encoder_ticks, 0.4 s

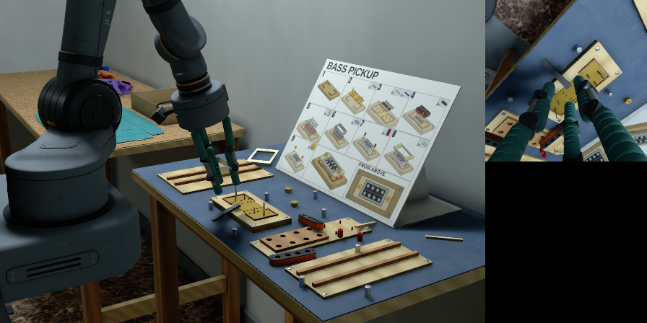R joints -62 48 6 145 -19 15 26, 417 193 79, 28 1 -96, 1 100 1, 32. Torso joints 732. Base. Camera -104 -839 493, 46 83 -31, 88 -48 -1
1344,2590,2119,3703,1831,2216,2344,32,732,0,0,2048

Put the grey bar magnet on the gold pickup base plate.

1146,2869,2196,3683,1726,2109,2430,32,732,0,0,2048
